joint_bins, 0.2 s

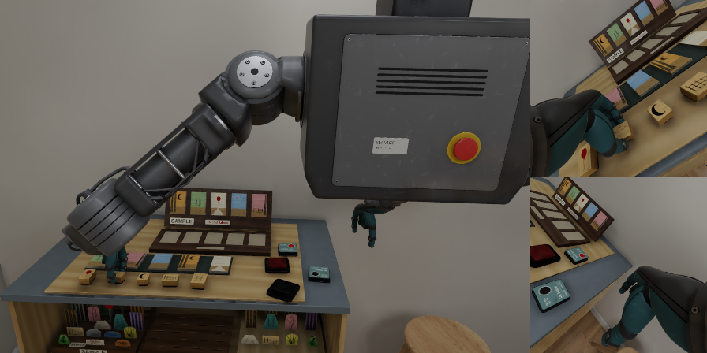R joints 49 42 -95 119 11 -64 75, 394 -60 123, -1 0 -100, 94 34 -1, 53, tips 15 0 124, 15 93 125, 6 44 74, -10 40 66. L joints -37 43 28 76 89 -38 -55, 277 657 30, 0 0 -100, -100 1 0, 23, tips 14 -26 124, 24 -63 126, 6 -65 125, -10 -43 56. Torso joints 592. Base. Camera -620 209 652, 95 3 -33, 4 -100 2

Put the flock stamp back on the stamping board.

128 128 128 128 128 128 128 142 128 128 128 128 128 128 128 128 128 128 128 128 128 128 128 128 128 128 128 77 127 135 129 128 123 129 128 123 129 128 128 128 128 128 128 128
